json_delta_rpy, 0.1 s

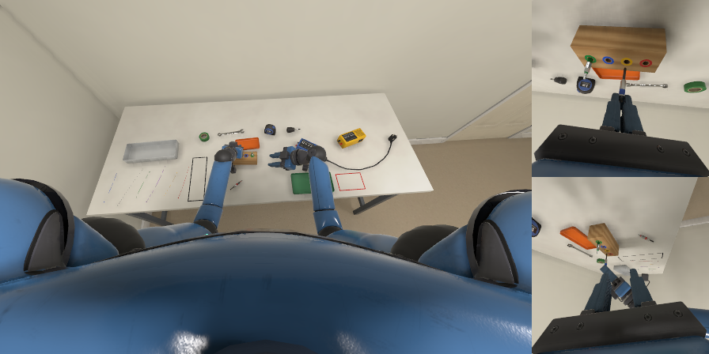R 518 -19 205, 24 75 -62, -97 15 -19, 34. L 634 163 138, 72 -10 -69, 15 99 0, 9. Camera 91 1 934, 42 1 -91, 2 -100 0

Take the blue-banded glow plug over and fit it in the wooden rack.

{"left": {"position": {"x": 0.1, "y": 0.0, "z": -3.5}, "grip": 0.06}}
